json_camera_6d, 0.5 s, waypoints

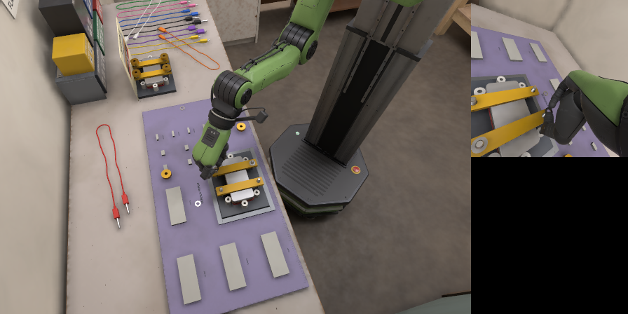R -55 33 746, -1 52 86, -57 70 -43, 3, tips 18 33 107, 18 58 108, 6 44 67, -10 42 60. Base. Camera 728, 1 -51 -86
{"arm": {"position": [-0.055, 0.033, 0.746], "rotation": [0.824, 0.489, -0.287, -0.567, 0.702, -0.431], "gripper": 0.003, "thumb": [0.018, 0.033, 0.107], "index": [0.018, 0.058, 0.108], "middle": [0.006, 0.044, 0.067], "ring": [-0.010, 0.042, 0.060]}, "base": [0.000, 0.000, 0.000]}

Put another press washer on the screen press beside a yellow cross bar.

{"arm": {"position": [-0.054, 0.034, 0.749], "rotation": [0.824, 0.490, -0.286, -0.567, 0.702, -0.431], "gripper": 0.000, "thumb": [0.017, 0.036, 0.105], "index": [0.019, 0.055, 0.106], "middle": [0.006, 0.044, 0.067], "ring": [-0.010, 0.042, 0.061]}, "base": [0.000, 0.000, 0.000]}
